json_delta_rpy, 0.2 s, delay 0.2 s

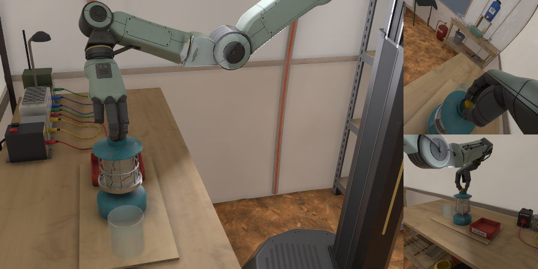R 650 298 241, 0 0 -100, -34 94 0, 20, tips 20 35 149, 31 74 150, 8 75 150, -13 52 67. Base. Camera 406 1183 698, 4 -89 -46, -100 -6 2

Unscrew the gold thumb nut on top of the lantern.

{"arm": {"position": {"x": 0.0, "y": 0.5, "z": 0.6}, "rotation": {"roll": 0.1, "pitch": -0.2, "yaw": -14.9}, "grip": 0.20, "index": {"index_x": 0.2, "index_y": 0.9, "index_z": -0.2}, "middle": {"middle_x": 0.0, "middle_y": 1.0, "middle_z": 0.0}}}
